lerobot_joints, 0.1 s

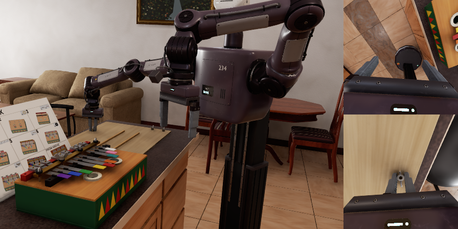R joints 70 73 -126 22 -55 46 6, 262 -793 22, 0 0 -100, 77 -64 0, 17. L joints 144 31 -132 104 -71 41 152, 477 185 310, 0 0 -100, 0 -100 0, 110. Torso joints 819. Base. Camera 1019 810 548, -62 -75 -24, -78 63 5
{"right_j1.pos": 70.1, "right_j2.pos": 72.6, "right_j3.pos": -125.9, "right_j4.pos": 21.5, "right_j5.pos": -55.0, "right_j6.pos": 46.1, "right_j7.pos": 5.8, "right_grip.pos": 15, "left_j1.pos": 143.9, "left_j2.pos": 31.2, "left_j3.pos": -132.4, "left_j4.pos": 103.7, "left_j5.pos": -70.7, "left_j6.pos": 40.5, "left_j7.pos": 152.3, "left_grip.pos": 100, "t1.pos": 819.0, "forward.pos": 0.0, "left.pos": 0.0, "turn_left.pos": 0.0}

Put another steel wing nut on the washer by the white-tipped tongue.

{"right_j1.pos": 70.0, "right_j2.pos": 72.9, "right_j3.pos": -125.8, "right_j4.pos": 21.6, "right_j5.pos": -54.9, "right_j6.pos": 46.2, "right_j7.pos": 5.6, "right_grip.pos": 0, "left_j1.pos": 143.9, "left_j2.pos": 31.2, "left_j3.pos": -132.4, "left_j4.pos": 103.7, "left_j5.pos": -70.7, "left_j6.pos": 40.5, "left_j7.pos": 152.3, "left_grip.pos": 100, "t1.pos": 819.0, "forward.pos": -0.1, "left.pos": -0.1, "turn_left.pos": 0.0}
